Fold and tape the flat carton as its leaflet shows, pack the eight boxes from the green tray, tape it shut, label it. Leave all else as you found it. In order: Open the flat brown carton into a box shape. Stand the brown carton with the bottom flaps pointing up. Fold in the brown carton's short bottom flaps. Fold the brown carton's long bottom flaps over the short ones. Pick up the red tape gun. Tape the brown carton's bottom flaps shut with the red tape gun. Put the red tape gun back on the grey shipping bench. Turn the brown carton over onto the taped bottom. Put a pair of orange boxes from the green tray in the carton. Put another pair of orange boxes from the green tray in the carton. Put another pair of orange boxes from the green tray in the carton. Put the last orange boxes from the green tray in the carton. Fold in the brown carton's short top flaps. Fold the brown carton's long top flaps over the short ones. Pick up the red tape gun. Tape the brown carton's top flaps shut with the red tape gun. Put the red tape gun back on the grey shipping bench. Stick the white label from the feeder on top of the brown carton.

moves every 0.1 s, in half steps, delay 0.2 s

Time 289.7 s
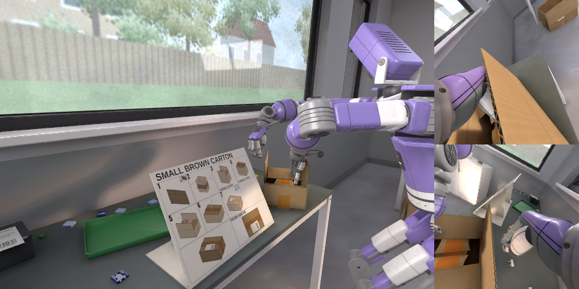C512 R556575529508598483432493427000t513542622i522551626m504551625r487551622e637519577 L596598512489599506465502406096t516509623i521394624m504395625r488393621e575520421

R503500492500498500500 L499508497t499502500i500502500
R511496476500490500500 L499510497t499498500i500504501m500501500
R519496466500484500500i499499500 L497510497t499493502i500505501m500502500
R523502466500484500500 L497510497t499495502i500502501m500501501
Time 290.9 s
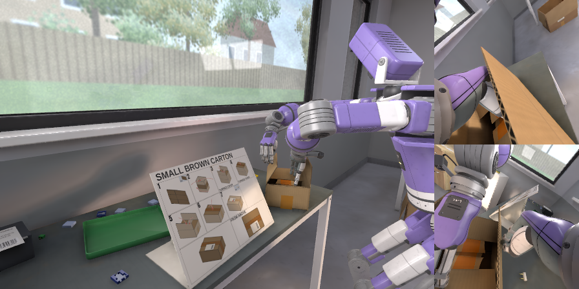C512 R570581519504599484450488414000t513542622i521551626m504551625r487551622e643523581 L597598512489599507465503407096t516508624i521396624m505395625r488393621e575521421

R530548494499488504500i500498499 Li500499500
R523550496499492502500
R516542497499494502500
R509528499t504514494i499490496m501495497 Lt499502500
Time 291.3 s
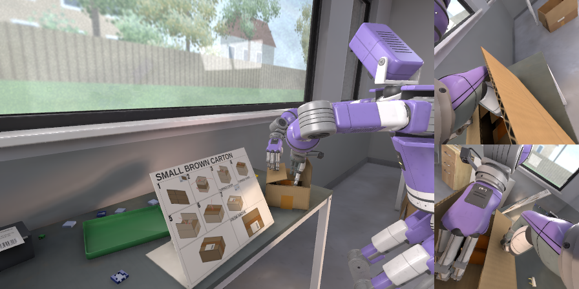C512 R576589518502599484457486411000t512543623i521551626m504551626r487551622e645528582 L597599512489599507465503407096t516509624i521394624m505395625r488393621e575521421

R504516500t506528486i498482492m501491496
Rt507536478i497477488m501488494
Rt507534479
Rt508533480 L495498496
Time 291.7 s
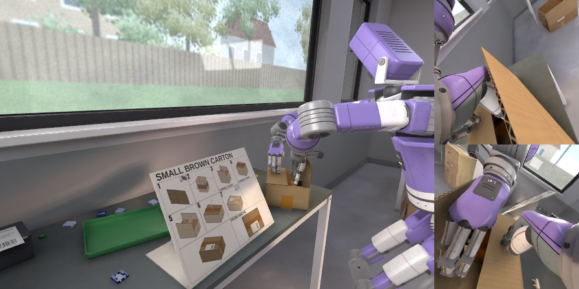C512 R576591518501599483458485410000t512547622i521548625m504551624r487551622e646529582 L597598512489599507465503407096t516509624i521395624m505395625r488393621e575521421

Rt508532481m500488494 L496472492
L499440487
L498412482
Rt507529482i498481490m499489495 L499396478e508428462
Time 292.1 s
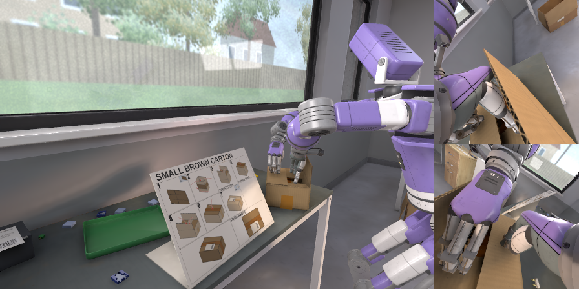C512 R576591518501599483458485410000t513548621i521548625m505551625r487551622e646529582 L597592511489599506465502406096t515510624i521395624m504394625r488393621e575517419

Rt506521487i499486493m499492497 L502392473t500502499e513428460
Rt505513492i500491496m499495498e499506497 L509406469499500497500e515442459
Rt505504497i502496499m501498500 L526424465495504496500
Rt504497500i503502501m500501502 L550452463492508493500
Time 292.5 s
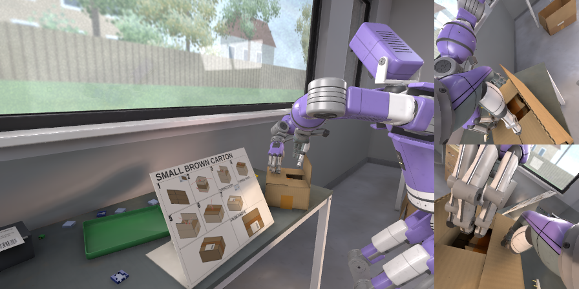C512 R577591517501599483458485410000t511548621i519547624m502551624r487551622e646529582 L598571505489599506465502406096t515512623i521395624m504394625r488393621e577503411

Rt502495501i500503501 L574480461488510487500
Rm500502502 L579514465488512485500e499502502
Rt501498500 L558548475492510488500e494514511
Ri501503501 L526558488e491528512
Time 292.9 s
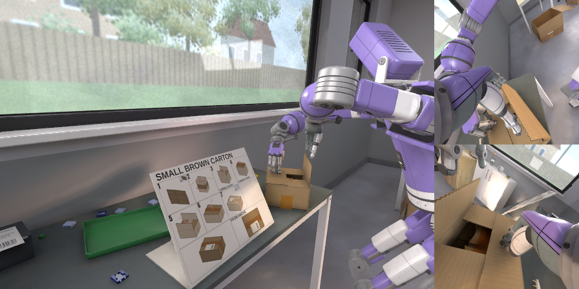C512 R576591517501599483458485410000t513544621i523548625m503550624r487551622e646529582 L611566497497600500458499409096t515512623i521395624m504394625r488393621e579500408

L491544501497502497500e493526508
L465526508
L456516509499500502500
L458516510500500504500
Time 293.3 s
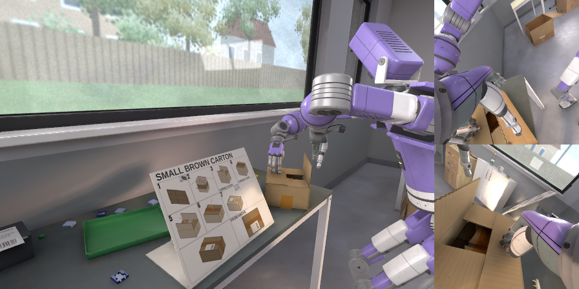C512 R576591517501599483458485410000t513544621i523550626m503550624r487551622e646529582 L612575496500600498456498410096t515512623i521395624m504394625r488393621e577505409

L460522511502500507500
L462528510502500507500
L460534509503500510500
Rm500501502 L459540508503500510500t495499500r498501501
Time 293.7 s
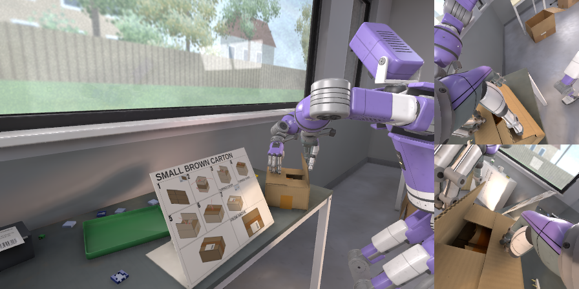C512 R576591517501599483458485410000t513543621i523550626m503550624r487551622e646529582 L604579498496600498456497410096t519513623i521395624m504394625r489392621e577508410

Ri499500500 L459546508503500510500t494498500e497516509
Ri499500500 L463550508501500509500r497503501
L472552507501500509500t496498500
L482544504499500508500r497504501
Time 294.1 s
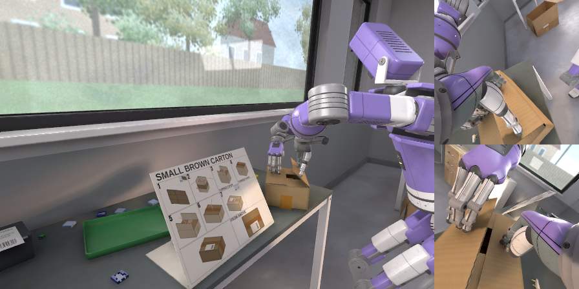C512 R576591517501599483458485410000t513543621i523550626m503550624r487551622e646529582 L596587500489599501456496410096t515513622i521395624m504394625r489391621e576511411

Rt501500501i500499500 L489530500t501500501r500501500
Lm497500501r501500500
Lt502501500r501499500
R498496506m500501501 L503494499496498499500t501501500m496500502
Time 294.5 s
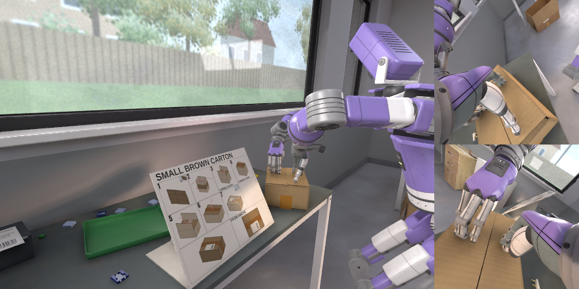C512 R576591517501599483458485410000t513543621i523550626m503550624r487551622e646529582 L594591500486599503456496410096t514511623i521394624m506393624r487394622e576514412

R487464512e494476500 L518462496495498496500
R478432520 L531432490494498493500m498501501
R480418527 L533420480494498493500
R493418536 L522420470m501500500e513454464
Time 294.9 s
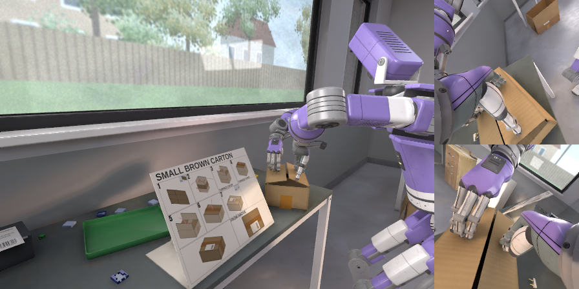C512 R574584520502599484458486410000t513543622i523551626m503551625r487551622e645525582 L598584499489599501456496410096t515512623i521394624m502393626r487393622e576510410

R508426548t501500500m501499500e509480510 L501426456499500497500e523462444
R517436553e532470518 L491436450m502500499e529474434
R518448549 L488448453
R513462535 L491462467
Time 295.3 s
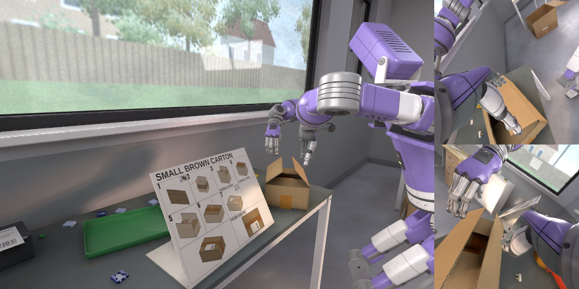C512 R575569529502599483458486410000t514543622i523551626m504551626r487551622e649520585 L599569491491600500457496410096t515512623i521394624m504394626r487393622e581502399

R505484515 L495482483
hold
hold
R500500500t501501500
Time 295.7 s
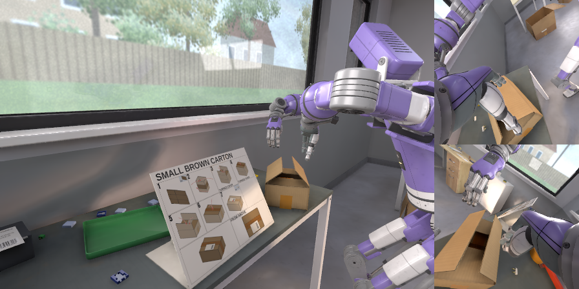C512 R576564533502599483458486410000t514543622i523551626m504551626r487551622e652517587 L598564486491600500457496410096t515512623i521394624m504394625r487393622e583501393

B501501498
Ri500498499 B503504494
B506509486
B510514478
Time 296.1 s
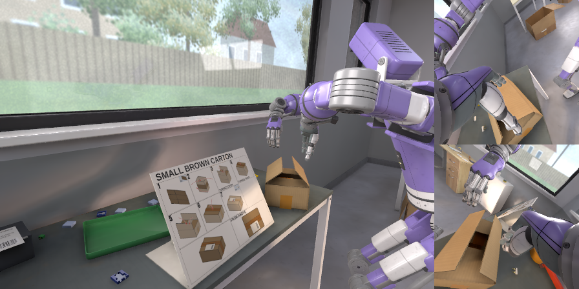C512 R576563534502599483458486411000t514544622i523550626m504551626r487551622e652517587 L598564487491600500456496410096t515512623i521394624m504394625r487393622e582501394

B513519470
L498502499 B516523464
B519527457
B522530451
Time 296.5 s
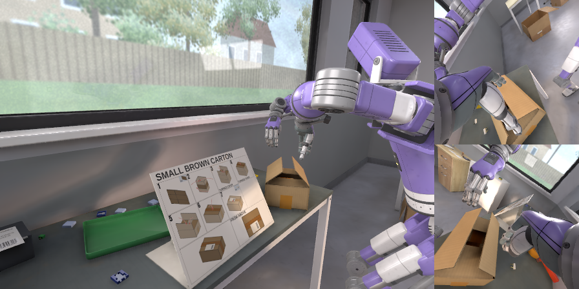C512 R575564537500599483450486414000t514544622i523550625m504551626r487551622e655517584 L592564489491600500449496414096t515512623i521394624m504394625r487393622e569501398

B524532448
B526535444
B527537441
B528537440
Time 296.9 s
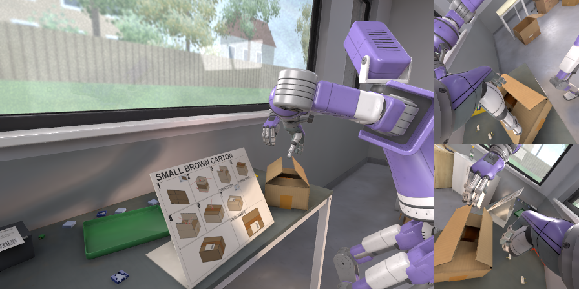C512 R573564544498599484438486423000t514544622i523550625m504551626r487551622e659517578 L583564494492600502437496423096t515512623i521394624m504394625r487393622e546501407

B528536441
B528536441
B526535442
B524533446
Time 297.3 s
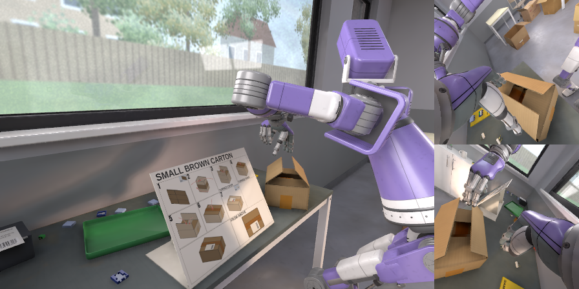C512 R572564553495599484426486435000t514544622i523550625m504551626r487551622e663517572 L573564502492600503424496435096t515512623i521394624m504394625r487393622e522501423

B523531450
B520528456
B517524462
B514519469
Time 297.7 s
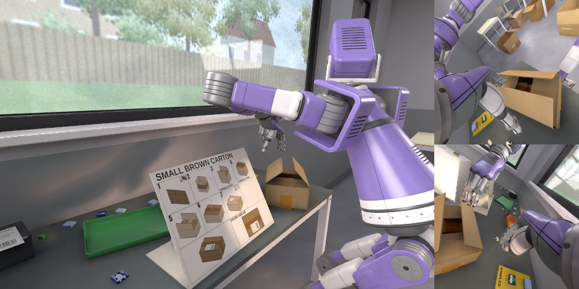C512 R572564560493599485417486446000t514544622i523550625m504551626r487551622e665517565 L565564509493600504415496447096t515512623i521394624m504394625r487393622e503501439

B511515476
B507510483
B504505491
hold
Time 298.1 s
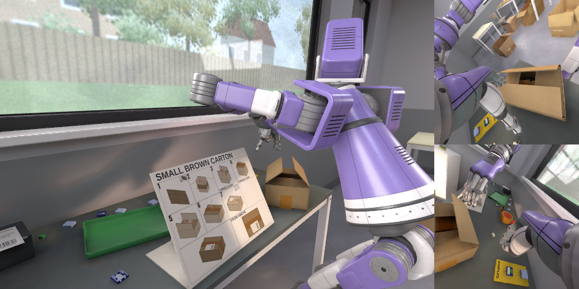C512 R572564564492599486413486453000t514544622i523550625m504551626r487551622e666517562 L562564514493600505412496453096t515512623i521394624m504394625r487393622e495501448

hold
hold
hold
Lt500501500i500499500m500499500r500499499
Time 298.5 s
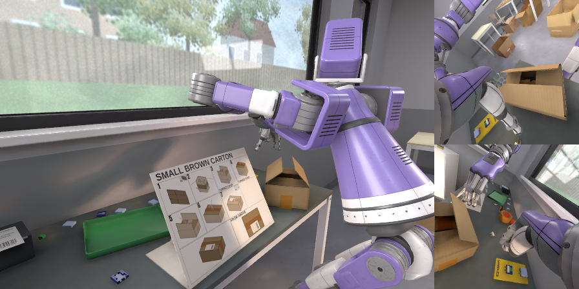C512 R573564564492599486413486453000t514544622i523550625m504551626r487551622e666517562 L562564514493600505411496454096t515512623i521394624m504394625r487393622e495501449

Lt500508496i500494496m500494497r500494496
Lt500512494i500488493m500488493r500489493
Lt501515491i500488492m500488492r500486491
Lt501515489i500482487m500484488r500486490
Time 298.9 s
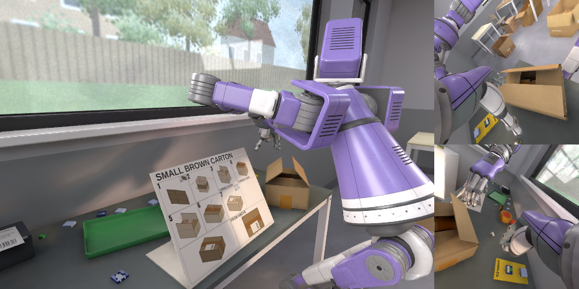C512 R573564564492599486413486453000t514544622i523550625m504551626r487551622e666517562 L562564514493600505411496454096t515519620i521389621m504388622r487388618e495501449

Lt500513490i500486489m500488491
Lt498508492m500490492r500491493
Lt499504496r500494495
Lt500501498
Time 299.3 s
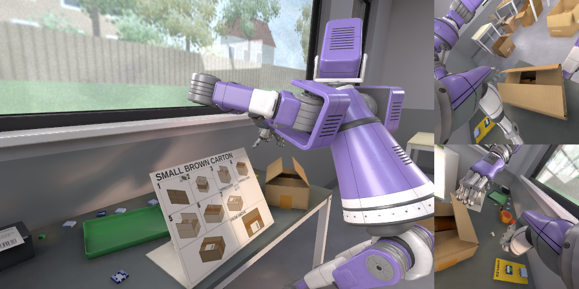C512 R573564564492599486413486453000t514544622i523550625m504551626r487551622e666517562 L562564514493600505411496454096t515535608i521371608m504372610r487373608e495501449

hold
R508494503500504500500t500496502i500502501m500504501r500505501 L485504499500498500500
R521486508501510503500t500479503i500518504m500516502r499518503 L460510498501496498500
R536478513503516503500t500463502i500538502m499534501r499535501 L433518497499492497500
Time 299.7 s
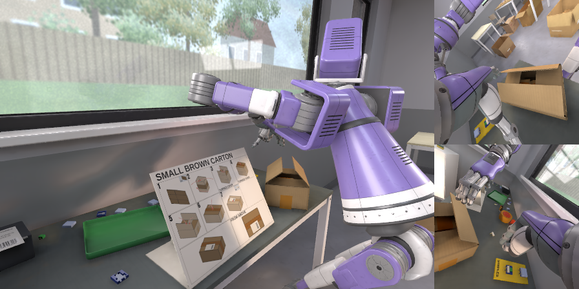C512 R573563565492599486412486454000t514543622i523551626m504551626r487552622e666517562 L561564514493600505412496453096t515536606i521370607m504370608r487369604e494502448

R547472517503520503500t501463500i501534500m500534499r500529500 L412522495499490497500
R552468521500524504500t501476499i498522498r502518498 L401524495499488497500
R552466521500524504500i498513497m501511498r501511498 L397526496500488496500e495524445
R553468519502524505500t500497500i498511497 L399526497500490496500e498518454
